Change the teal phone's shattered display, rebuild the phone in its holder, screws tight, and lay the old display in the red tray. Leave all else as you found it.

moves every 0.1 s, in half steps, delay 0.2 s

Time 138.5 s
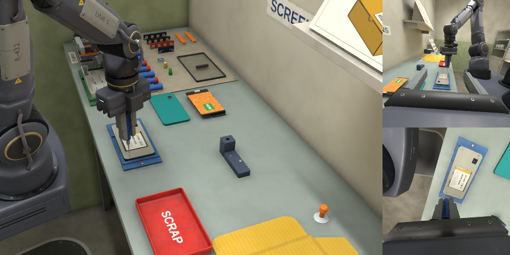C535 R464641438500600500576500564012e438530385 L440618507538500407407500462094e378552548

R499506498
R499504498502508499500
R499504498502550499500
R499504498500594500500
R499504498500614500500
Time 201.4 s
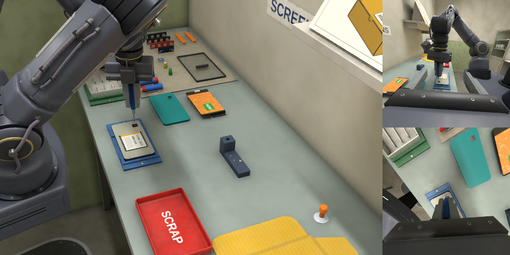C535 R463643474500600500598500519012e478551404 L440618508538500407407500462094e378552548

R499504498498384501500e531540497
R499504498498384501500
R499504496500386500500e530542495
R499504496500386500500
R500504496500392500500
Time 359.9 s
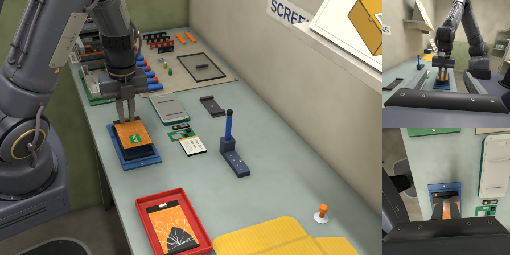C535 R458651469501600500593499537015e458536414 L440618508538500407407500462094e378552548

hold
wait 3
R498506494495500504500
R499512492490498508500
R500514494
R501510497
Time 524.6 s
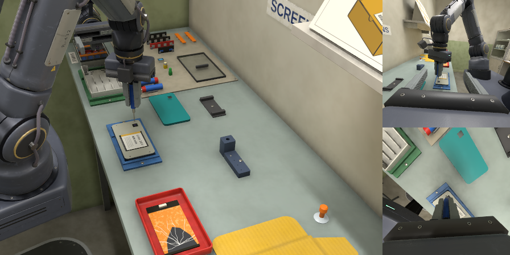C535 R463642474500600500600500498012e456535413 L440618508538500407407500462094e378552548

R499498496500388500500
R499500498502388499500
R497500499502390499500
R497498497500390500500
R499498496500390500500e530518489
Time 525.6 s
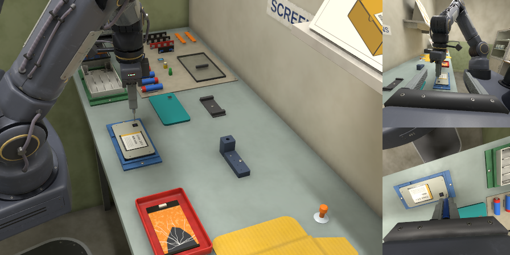C535 R463642474500600500482500598012e467541408 L440618508538500407407500462094e378552548

R499504498500612500500
R499504498500616500500
R499504498500616500500
R499504498500614500500
R499504498500616500500
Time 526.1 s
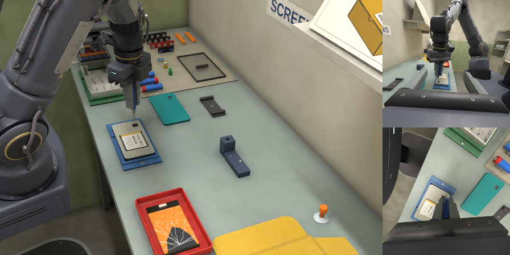C535 R463643474500600500570500572012e461537411 L440618508538500407407500462094e378552548

R501504497500616500500
R501504497500614500500
R501504497499616498500
R501504497499616498500
R501504497500618500500
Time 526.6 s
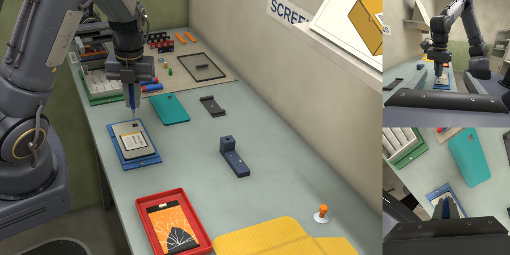C535 R463643474500600500596500473012e454534414 L440618508538500407407500462094e378552548

R500504496500614500500
R500504496500616500500
R500504496500616500500
R500504496500614500500
R500504496500618500500
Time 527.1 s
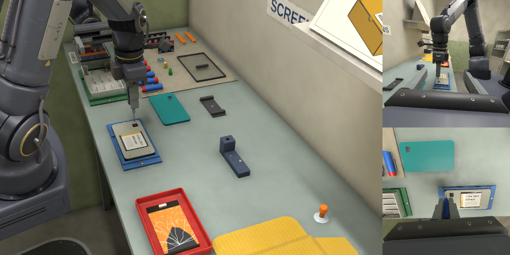C535 R463643474500600501523501403012e448532417 L440618508538500407407500462094e378552548

R499504496498614501500
R499504496498616501500
R498504494500614500500e477498517
R498504494500616500500
R499504496500608500500
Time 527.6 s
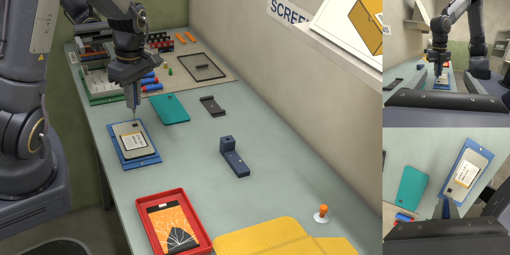C535 R463643474500600501425500434012e441530421 L440618508538500407407500462094e378552548

R499504496498568501500
hold
R499504496500506500500
hold
R499502496
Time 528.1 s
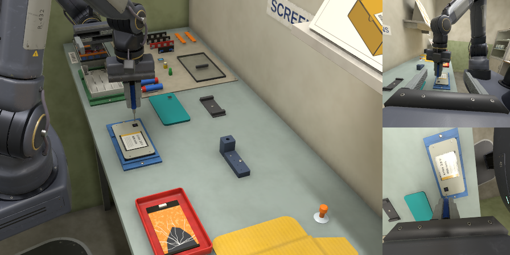C535 R463643474500600500402500479012e437529424 L440618508538500407407500462094e378552548

R499500496
R496496495500494500500
R497494497500454500500
R499496498500412500500
R502498499500392500500
R502498499500388500500
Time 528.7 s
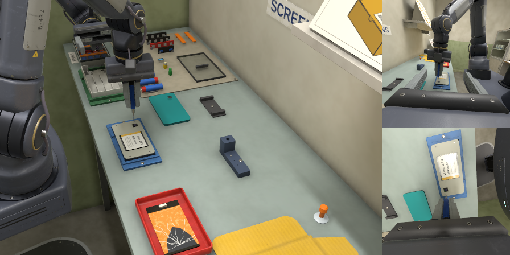C535 R463642474500600500410500456012e439530422 L440618508538500407407500462094e378552548

R499498498500386500500
R499498498500388500500
R499500498500388500500
R497500499500388500500
R497498499500388500500
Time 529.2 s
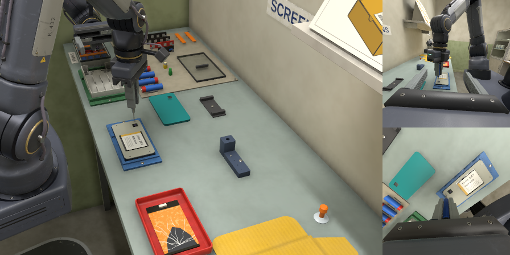C535 R463642474500600500495500400012e446531418 L440618508538500407407500462094e378552548

R499498498500388500500
R499500498500390500500
R499500498500390500500
R497500499500386500500
R497498499500386500500
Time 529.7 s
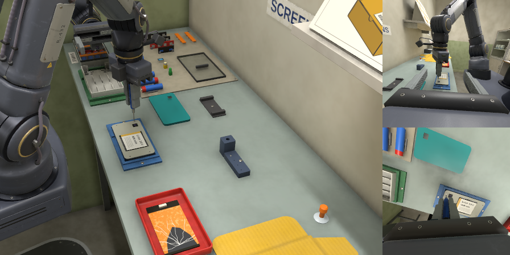C535 R463642474500600500585500447012e453533414 L440618508538500407407500462094e378552548

R499498498500388500500
R499500498500388500500
R497500499500390500500
R497498497500390500500
R499498496500388500500
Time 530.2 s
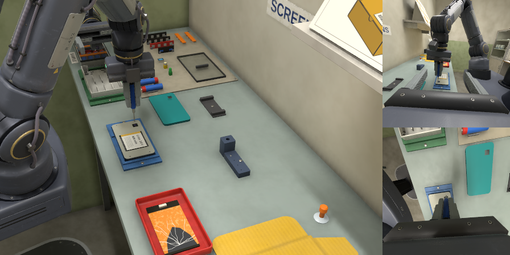C535 R463642474500600500587500550012e459536412 L440618508538500407407500462094e378552548

R499500498500390500500
R499500498502388499500e529518487
R499500498502394499500
R499504496500436500500
R499506498500486500500
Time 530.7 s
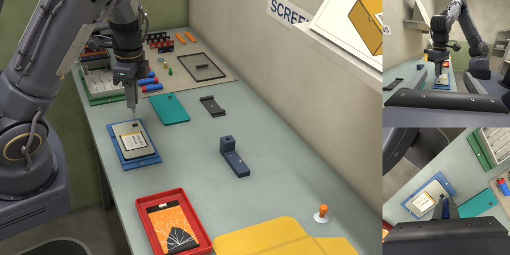C535 R463642474500600500498500600012e465540408 L440618508538500407407500462094e378552548

R499504498500544500500
R497504499500590500500
R499504498500612500500
R499504498500616500500
R499504498500618500500
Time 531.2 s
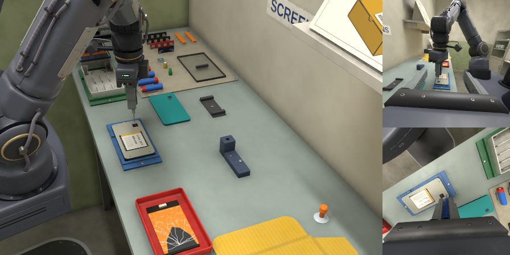C535 R462643474500600500523500597012e463539410 L440618507538500407407500462094e378552548

R499502498500616500500
R501502497500616500500
R501504497500614500500
R501504497500616500500
R500502496498618501500
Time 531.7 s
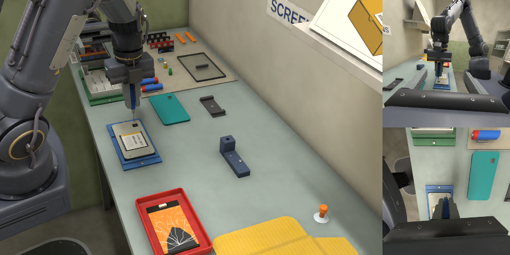C535 R462643474500600501596500526012e456535413 L440618508538500407407500462094e378552548

R500502496498616501500
R500502496500616500500
R500502496500614500500
R499502498500616500500
R499502498500616500500
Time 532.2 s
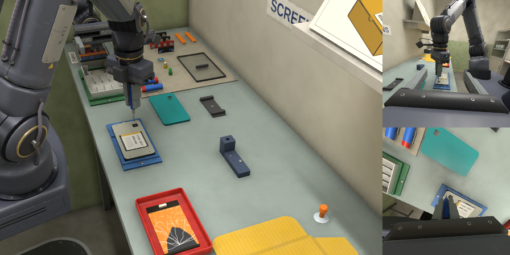C535 R463643474500600501569500428012e450532416 L440618508538500407407500462094e378552548

R499502496500614500500
R499502496500614500500
R499502498500614500500
R499502498500614500500
R499502498500614500500
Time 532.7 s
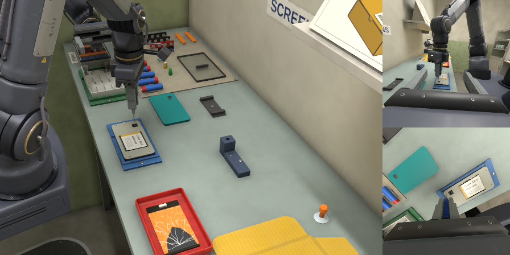C535 R463643474500600500468500405012e443530420 L440618508538500407407500462094e378552548

R499502498500612500500
R499502498502604499500e478498515
R499502498502568499500
hold
R499502498500504500500
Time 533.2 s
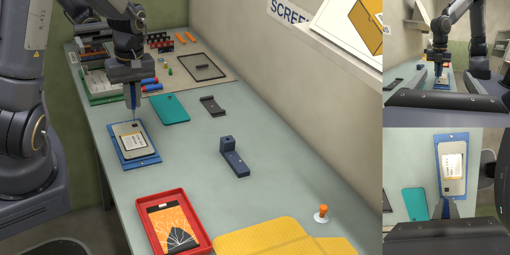C535 R463643474500600500403500475012e437529424 L440618508538500407407500462094e378552548

hold
R499500498
R499498498
R499494498499492498500
R499494498499452498500
R499496498500410500500
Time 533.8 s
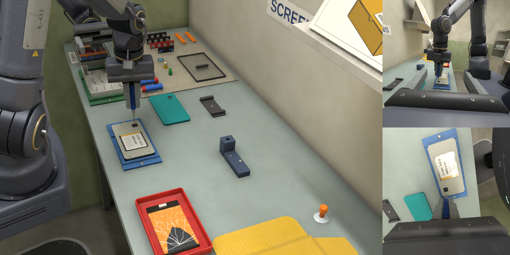C535 R463643474500600500402500479012e437529423 L440618508538500407407500462094e378552548

R501498497501392502500
R500498500501392502500
R500500500500388500500
R499500498502386499500
R499498498500388500500
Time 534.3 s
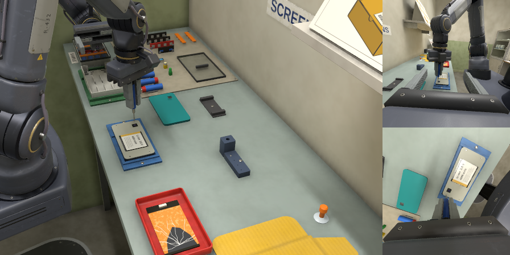C535 R463642474500600500454500411012e444531419 L440618508538500407407500462094e378552548

R499498498500386500500
R497500499500388500500
R497500499500390500500
R499498498500388500500
R499498498500390500500
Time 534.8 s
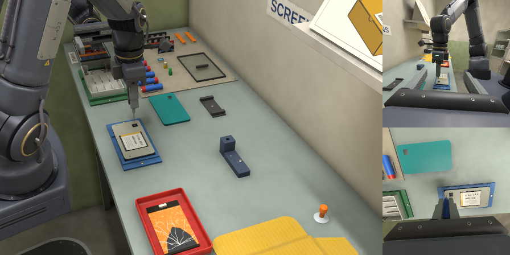C535 R463642474500600500556500417012e450533416 L440618508538500407407500462094e378552548

R499498498500388500500
R497500499500388500500
R497500499500388500500
R497500499500388500500
R499500498500388500500
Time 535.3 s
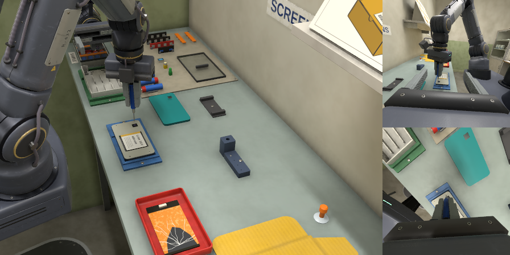C535 R463642474500600500600500509012e456535413 L440618508538500407407500462094e378552548

R499498498502388499500
R499498496502390499500
R499498496500388500500
R499500496500386500500
R499500498500396500500
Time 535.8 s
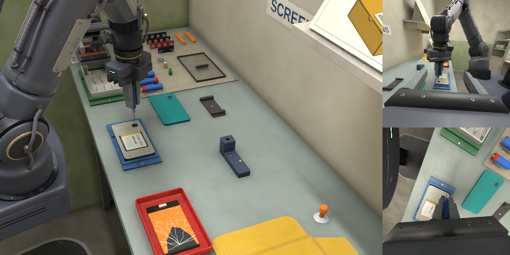C535 R463642474500600500539500592012e462538410 L440618508538500407407500462094e378552548

R497504499500436500500
R497506499500486500500
R499504498500544500500
R499502498500590500500
R499502498500610500500
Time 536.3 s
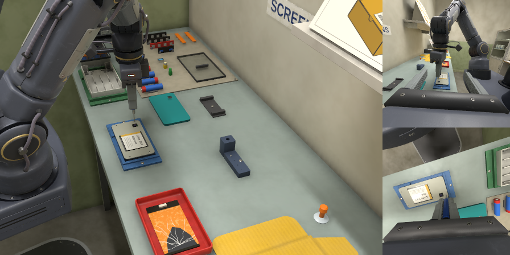C535 R462643474500600500487500599012e465540409 L440618508538500407407500462094e378552548

R499502498500616500500
R499502498500616500500
R499502498500614500500
R499502498500614500500
R499502498500618500500
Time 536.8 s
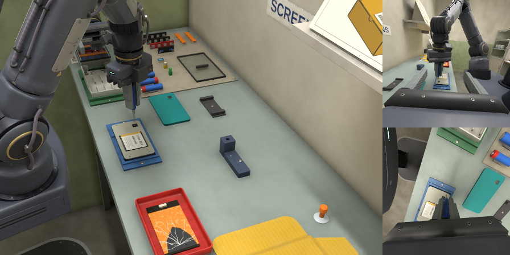C535 R463643474500600500577500564012e458536412 L440618508538500407407500462094e378552548

R499502498500616500500
R499502498500612500500
R499502498500616500500
R499502498500616500500
R499502496500616500500
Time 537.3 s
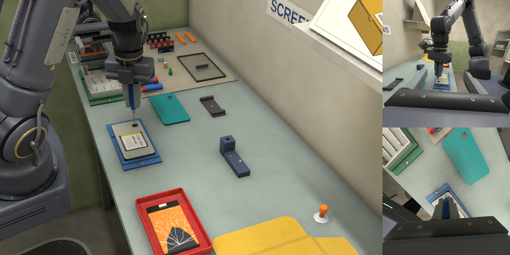C535 R463643474500600500593500463012e452533415 L440618508538500407407500462094e378552548

R499502496501614502500e485496510
R499502496501616502500
R499502496500616500500
R499502496500616500500
R499502498500616500500
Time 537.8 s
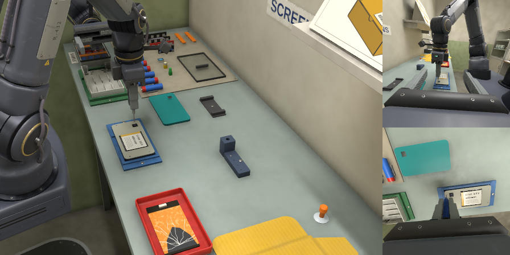C535 R463643474500600500512500401012e446531418 L440618508538500407407500462094e378552548

R499502498500616500500
R499502498500616500500
R499502496502614499500
R499502498502608499500
R499502498500570500500
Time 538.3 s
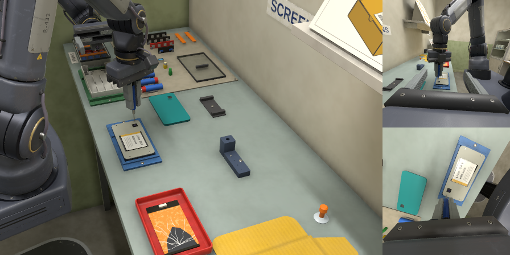C535 R463643474500600500419500442012e439530423 L440618508538500407407500462094e378552548

hold
hold
hold
R499498498
R499494498502496499500
R499494498502460499500
